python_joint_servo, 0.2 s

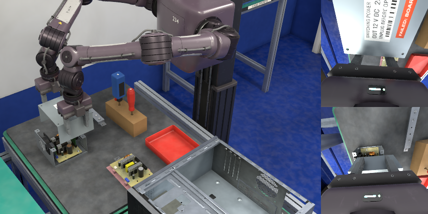R joints 105 14 -117 67 -74 22 47, 591 -111 171, 0 -1 -100, -99 -10 0, 61. L joints 107 9 -119 71 -71 24 67, 574 65 171, 0 1 -100, -99 -11 0, 61. Torso joints 751. Base. Camera 970 1229 1183, -43 -67 -61, -85 53 2
right.servo_j([1.834, 0.244, -2.048, 1.177, -1.287, 0.380, 0.823])
right.gripper.move(0.061)
left.servo_j([1.865, 0.164, -2.075, 1.231, -1.235, 0.412, 1.174])
left.gripper.move(0.061)
torso.move(0.751)
base.move(0.000, 0.000, 0.000)

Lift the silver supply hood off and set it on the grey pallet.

right.servo_j([1.885, 0.285, -2.042, 1.375, -1.252, 0.362, 0.970])
left.servo_j([1.906, 0.262, -2.048, 1.438, -1.226, 0.365, 1.274])
